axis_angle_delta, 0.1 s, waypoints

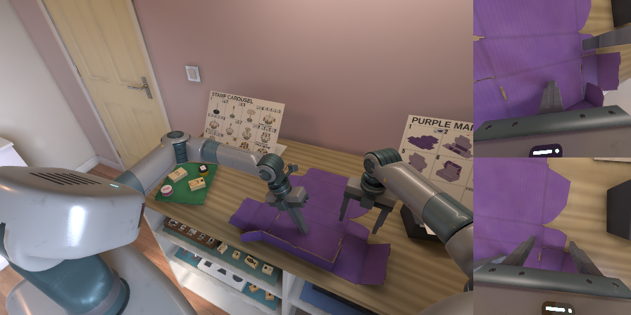R 674 -186 42, 0 4 -100, 13 -99 -4, 90. L 572 -49 15, 6 -47 -88, 9 -88 47, 0. Base. Camera 75 -257 755, 57 54 -62, 63 -77 -10

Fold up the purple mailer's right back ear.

right position: 0.3 -0.1 -3.1; rotation: 0.00 1.00 -0.06 0.1
left position: -0.2 -0.1 -2.1; rotation: 0.80 0.31 -0.51 1.5; gripper: 0.0
base: 0.0 0.0 0.0
